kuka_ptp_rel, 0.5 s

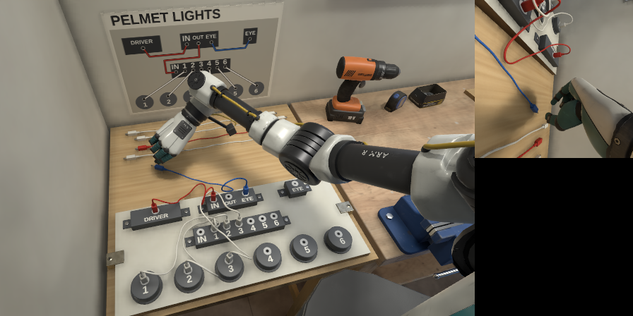R joints 38 29 55 75 -82 -127, 594 -355 62, 62 12 -77, -12 99 6, 10, tips 15 29 124, 15 64 125, 7 43 74, -10 40 66, -21 39 59. Torso joints 455. Base. Camera 206 76 677, 24 -62 -74, -92 -40 4

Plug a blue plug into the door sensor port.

PTP_REL {A1 -0.53, A2 0.01, A3 0.51, A4 0.18, A5 0.53, A6 -0.81}
GRIP(9.0)
